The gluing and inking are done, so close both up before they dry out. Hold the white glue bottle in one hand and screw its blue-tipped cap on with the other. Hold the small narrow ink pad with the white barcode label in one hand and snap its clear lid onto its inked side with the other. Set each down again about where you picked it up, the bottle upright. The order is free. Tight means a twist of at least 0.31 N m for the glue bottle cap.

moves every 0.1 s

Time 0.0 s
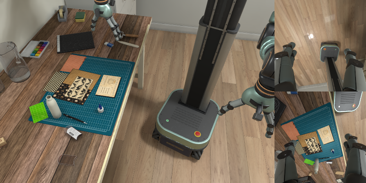C548 R463638471500600500587500451126t500425646i512574647m488574647e466536538 L585638346500600500413500549126t500575645i512426647m488426647e623605411

R502498502 L501499500
R501498501
R497497500499502501500
R491496498498505502500 L502500501
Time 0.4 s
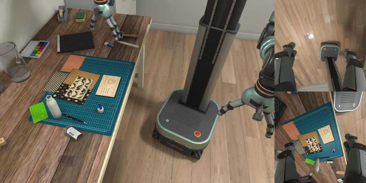C548 R462637471500600500586500450126t500425646i512574647m488574647e466536538 L585638346500600500413500549126t500575645i512426647m488426647e622605411

R486495495497509504500
R479493493496513505500e501501502
R472491491494516506500e503509506
R467489490492519506500e504515508 L501499500
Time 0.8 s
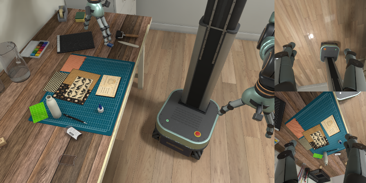C548 R453635468493600494576501435126t500425646i512574647m488574647e467539541 L585638346500600500413500549126t500575645i512426647m488426647e623606411

R462487490491523507500e504515507
R458485490490527507500e505520507
R456484490488529507500e505523505
R453483491487532507500
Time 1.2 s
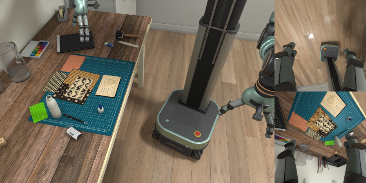C548 R432629462478596484543495410126t500425646i512574647m488574647e469546543 L585638346500600500413500549126t500575645i512426647m488426647e622605411

R451483493485535506500
R451483495483537504500
R452484496482539503500
R456487496481540501500
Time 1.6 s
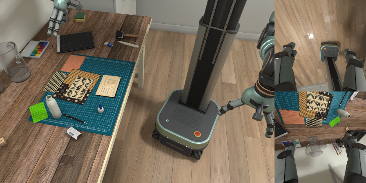C548 R413624460465591478498476403126t500425646i512574647m488574647e471558542 L585638346500600500413500549126t500575645i512426647m488426647e623605411

R459489496480541499500
R463492495480541497500
R468496492479541496500
R473499488479541494500
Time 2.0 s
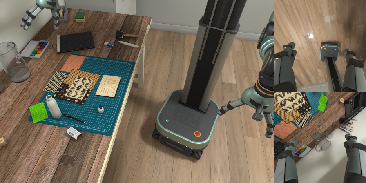C548 R397621457456586476445453431126t500425646i512574647m488574647e473572534 L585638346500600500413500549126t500575645i512426647m488426647e623605411

R479501484480539492500
R485502479480537491500
R490504474480536490500
R495503469482535490500
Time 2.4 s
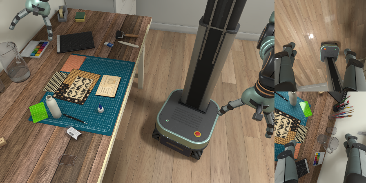C548 R388623447455586476413452492126t500425646i512574647m488574647e474581517 L585638346500600500413500549126t500575645i512426647m488426647e623605411

R501502464483533489500
R505500460485530489500
R509498459486527489500
R512495457487525489500
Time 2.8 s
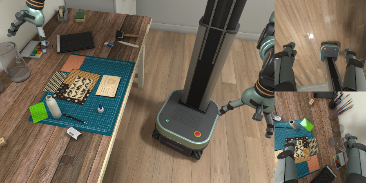C548 R390623433459588476412467533126t500425646i512574647m488574647e475583497 L585638346500600500413500549126t500575645i512426647m488426647e623605411

R515493457489522490500
R517490458491520491500
R518488460492518491500
R518487463493515492500
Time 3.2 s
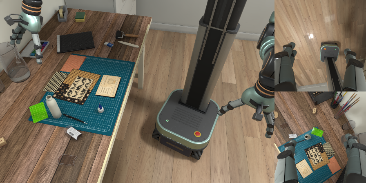C548 R397620413465590475424488564126t500425646i512574647m488574647e477579480 L585638346500600500413500549126t500575645i512426647m488426647e623605411

R517487467494513494500
R516487472496511495500
R514488477497509496500
R512489482497507497500
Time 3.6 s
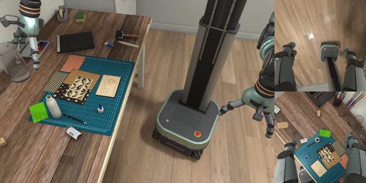C548 R402616402467591475433497575126t500425646i512574647m488574647e480574470 L585638346500600500413500549126t500575645i512426647m488426647e623605411

R509492488498505497500
R506494493499503498500
R504496497
hold
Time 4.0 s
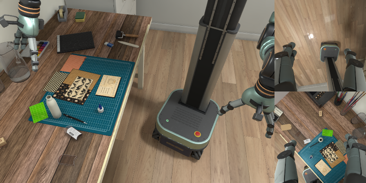C548 R404614398469592475437500578126t500425646i512574647m488574647e481572466 L585638346500600500413500549126t500575645i512426647m488426647e623605411

hold
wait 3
R503497502
hold
hold
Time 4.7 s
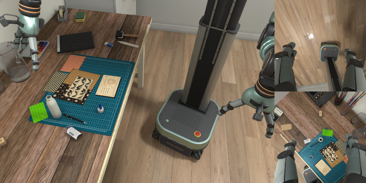C548 R404613398469592475437500578126t500425646i512574647m488574647e481572467 L585638346500600500413500549126t500575645i512426647m488426647e623605411

hold
Rt500507500i500494500m500494500 L494502502501505504500t500493500i500507500m500507500
Rt500512500i500488500m500488500 L485505504501511508500t500488500i500512500m500512500
Rt500511500i500489500m500489500 L477508506502516511500t500489500i500512500m500512500
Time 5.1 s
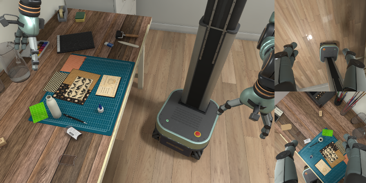C548 R404613398469592475437500578118t500432646i512567647m488567647e481572467 L582639346495600501417495556119t500569646i512433647m488433647e623606412

Rt500509499i500490499m500490499 L471509508502520514500t500491500i500511500m500511500
Rt500507500i500489500m500489500 L467508509502522517500t500493500i500511500m500511500
Rt500506500i500489500m500489500 L465507511501523519500t500494500i500511500m500511500
Rt500506500i500488500m500488500 L464505512500522520500t500494500i500511500m500511500
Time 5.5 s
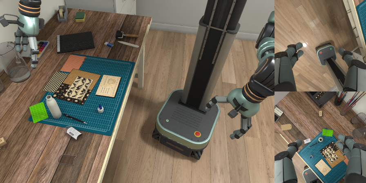C548 R404613398469592475437500578094t500442646i512554647m488554647e481572467 L568643350474596509441477577094t500558646i512447647m488447647e622606412

Rt500506500i500489500m500489500 L464503513499521521500t500494500i500511500m500511500
Rt500507500i500489500m500489500 L463500513499520522500t500493500i500510500m500510500
Rt500508500i500495500m500495500 L464498513498518523500t500492500i500504500m500504500
Rt500509500i500495500m500495500 L464495513497517524500t500491500i500504500m500504500
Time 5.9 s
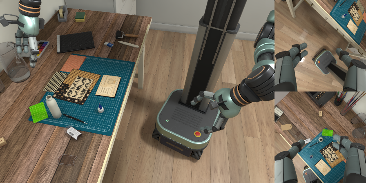C548 R404613398469592475437500578077t500449646i512542647m488542647e481572467 L553643355453587517471466589077t500552646i512457647m488457647e621606413

Rt500509500 L465493512496515525500t500491500
Rt500501500i500496500m500496500 L465490511495513526500t500495499i500508499m500508499
Rt500512498i500487498m500487498 L467488510494511527500t500501500i500501500m500501500
Rt500501500i500499500m500499500 L469485508493508527500t500496500i500503500m500503500
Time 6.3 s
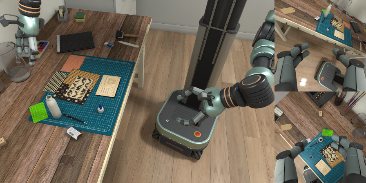C548 R404613398469592475437500578061t500458646i512536647m488536647e481572467 L536639360427564526506468595063t500543646i512463646m488463646e619606414

Rt500513498i500493499m500493499 L470482506492506528500t500498500i500497500m500497500
Rt500498501i500506501m500506501 L472481502492503528500i500498500m500498500
Rt500498500 L474481499492500528500
L478481495492497526500
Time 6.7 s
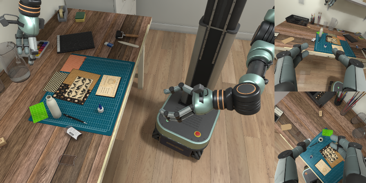C548 R404613398469592475437500578057t500462646i512536647m488536647e481572467 L523631361409533524520485597063t500541646i512460647m488460647e618606415

L482482493492494524500
L488485492493493519500
L494490493495494513500
L498494496497496507500
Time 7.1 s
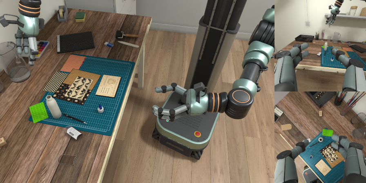C548 R404613398469592475437500578061t500460645i512538647m488538647e481572467 L517625358402511515515498599064t500541646i512460647m488460647e617606415

hold
hold
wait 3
L502498502
L503497502
